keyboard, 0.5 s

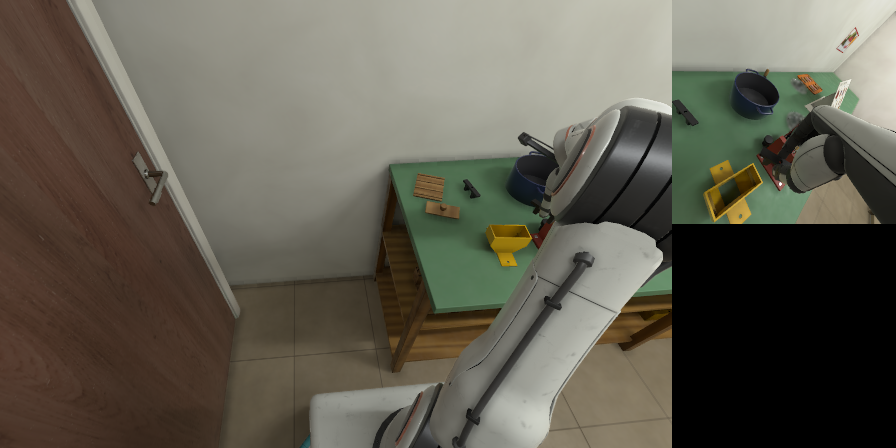R 563 595 587, 0 100 1, 86 -1 51, 1, tips 21 52 176, 22 83 178, 9 64 89, -14 60 79, -31 60 72. Base. Head -5 48. Camera 767, 0 74 67, 100 0 0

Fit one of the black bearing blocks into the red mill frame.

> d54 r14 s4 e19 x1
